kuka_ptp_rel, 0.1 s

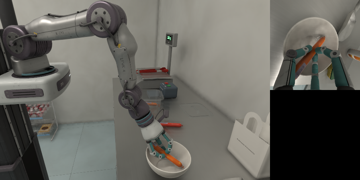R joints 24 71 101 -24 63, 495 -191 71, 49 -21 -85, -1 -97 24, 11, tips 0 -15 122, 6 4 119, -13 7 121. Torso joints 877. Camera 331 -597 471, 13 92 -37, 99 -14 0

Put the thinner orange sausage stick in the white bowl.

PTP_REL {A1 0.05, A2 0.26, A3 -0.45, A4 0.35, A5 -0.02}
GRIP(0.2)
SET_thumb({thumb_x 0.0, thumb_y -3.5, thumb_z 1.1})
SET_middle({middle_x -4.9, middle_y 2.4, middle_z 2.5})
